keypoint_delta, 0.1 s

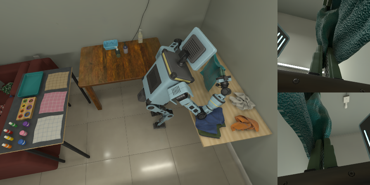R 709 1005 900, -12 -46 88, -99 3 -12, 4. L 690 1011 1091, 13 -46 -88, 99 0 15, 7. Base. Camera 2207, -3 83 55, 100 4 0

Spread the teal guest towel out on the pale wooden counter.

R500510504496498499504497499 L501504500504500501495499500 B500500500
